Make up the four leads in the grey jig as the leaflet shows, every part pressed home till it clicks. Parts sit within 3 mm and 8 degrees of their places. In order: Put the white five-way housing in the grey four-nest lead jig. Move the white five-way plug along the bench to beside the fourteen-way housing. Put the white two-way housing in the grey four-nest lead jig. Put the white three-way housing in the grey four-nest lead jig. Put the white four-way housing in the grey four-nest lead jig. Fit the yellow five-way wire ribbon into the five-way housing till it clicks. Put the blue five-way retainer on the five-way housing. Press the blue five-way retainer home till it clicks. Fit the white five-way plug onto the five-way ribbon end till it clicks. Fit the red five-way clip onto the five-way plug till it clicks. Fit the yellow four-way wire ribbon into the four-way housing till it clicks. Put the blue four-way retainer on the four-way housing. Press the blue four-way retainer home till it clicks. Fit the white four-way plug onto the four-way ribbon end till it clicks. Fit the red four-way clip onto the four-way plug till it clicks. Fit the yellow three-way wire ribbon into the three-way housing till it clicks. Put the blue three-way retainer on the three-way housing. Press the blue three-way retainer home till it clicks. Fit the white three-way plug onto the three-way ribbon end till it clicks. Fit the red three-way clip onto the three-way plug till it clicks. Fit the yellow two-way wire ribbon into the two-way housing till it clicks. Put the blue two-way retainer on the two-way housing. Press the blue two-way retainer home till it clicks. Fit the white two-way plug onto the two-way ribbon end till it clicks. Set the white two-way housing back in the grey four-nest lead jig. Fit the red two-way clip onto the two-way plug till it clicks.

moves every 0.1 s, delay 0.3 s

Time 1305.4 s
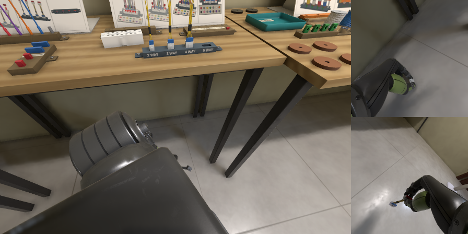C548 R604659217501600500594499533003t514536624i523555625m506554626r490543556l478542551e562604135 L495732346500600500499500400001t516465625i516443626m507455564r490458558l478459552e461616320 E557549

B494480561
B493478566
B493477572
B493476576
B493474578
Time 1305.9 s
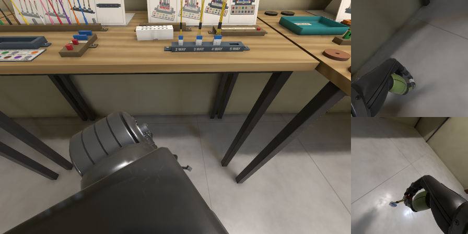C548 R606655217501600500594499533003t514536624i523555625m506554626r490543556l478542551e562601134 L496728346500600500499500400001t516465625i516443626m507455564r490458558l478459552e463613320 E557549

B493473580
B493473581
B492474580
B492474579
B493475577
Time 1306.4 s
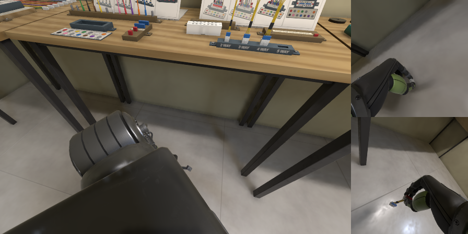C549 R607656214501600500594499534003t514536624i523555625m506554626r490543556l478542551e563602131 L497729343500600500500500400001t516465625i516443626m507455564r490458558l478459552e464614317 E557549

B494476573
B494478569
B494479563
B494481557
B494484550
